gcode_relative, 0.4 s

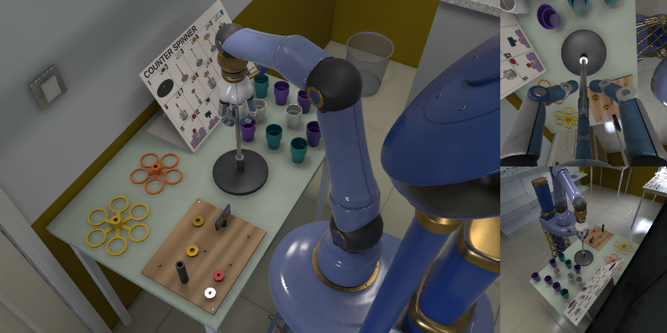R 463 -163 243, 0 0 -100, -66 75 0, 20, tips 0 -18 147, 16 9 147, -16 9 147. Base. Camera -27 550 1156, 33 -51 -79, -86 -51 -2

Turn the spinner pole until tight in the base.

G91 G1 X0.0 Y0.0 Z0.0 A0.0 B0.0 C0.0 S5.9
M100 (thumb) 0.0 5.0 0.0
M100 (index) -6.0 -3.7 0.1
M100 (middle) 5.0 -3.6 0.1
